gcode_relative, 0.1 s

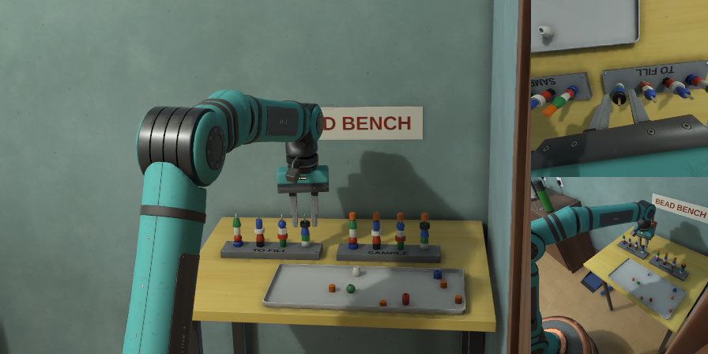R 746 -382 79, 0 0 -100, 18 98 0, 31. Camera -1025 -99 757, 95 -11 -30, -13 -99 -5

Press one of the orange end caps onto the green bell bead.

G91 G1 X0.0 Y-0.4 Z3.1
